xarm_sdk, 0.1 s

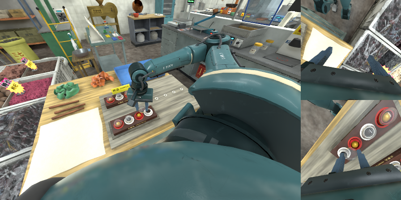R 336 -266 95, -1 -1 -100, 77 64 -1, 37. L 337 246 244, 0 0 -100, 0 100 0, 110. Base. Head -47 47. Camera 84 -58 505, 46 -50 -73, -73 -68 0
right.set_servo_cartesian([335.7, -265.9, 95.4, -179.3, 0.0, 129.5])
right.set_gripper_position(288)
left.set_servo_cartesian([336.5, 245.6, 244.5, 179.9, 0.0, -180.0])
left.set_gripper_position(850)
base.move(0.0, 0.0, 0.0)
head.move(-47.1, 47.0)

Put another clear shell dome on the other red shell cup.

right.set_servo_cartesian([340.0, -244.2, 92.4, -179.6, -0.2, 129.5])
right.set_gripper_position(273)
left.set_servo_cartesian([336.6, 245.6, 245.2, 180.0, 0.0, -180.0])
